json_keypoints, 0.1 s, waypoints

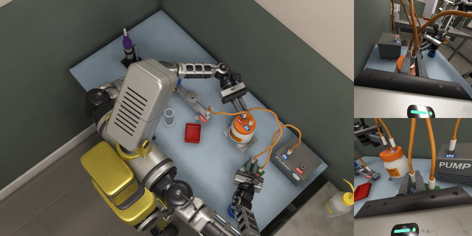R 414 -272 898, 85 47 -22, 49 -87 1, 13. L 513 -106 968, -26 -95 -16, -96 26 -1, 13. Base. Camera -136 -416 2343, 28 31 -91, 75 -66 0
{"right": {"points": [311.8, -329.0, 924.3, 406.0, -257.7, 897.5, 422.2, -286.8, 897.9]}, "left": {"points": [543.7, 8.4, 987.7, 496.6, -101.5, 968.1, 528.6, -110.3, 968.4]}, "base": [0.0, 0.0, 0.000]}

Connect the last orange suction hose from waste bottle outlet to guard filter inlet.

{"right": {"points": [314.7, -329.0, 901.2, 410.2, -264.3, 866.6, 420.0, -282.0, 866.6]}, "left": {"points": [544.0, 6.7, 962.9, 503.1, -103.5, 936.6, 522.7, -108.9, 936.5]}, "base": [0.5, 0.0, 0.000]}
